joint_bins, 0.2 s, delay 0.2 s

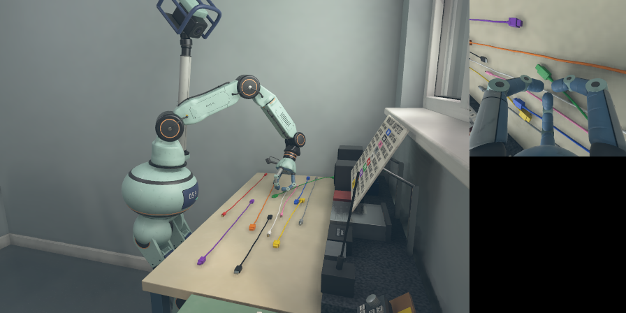R joints -31 53 84 154 -68 160, 422 168 28, -19 -53 -82, 30 77 -57, 15, tips 0 -15 132, 13 8 132, -13 8 132. Torso joints 286. Base. Camera 692 -1206 487, -32 92 -21, 95 32 -3

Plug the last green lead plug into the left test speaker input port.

129 131 129 127 132 130 27 128 128 128 128 128 128 128 128 128 128 128 128 128
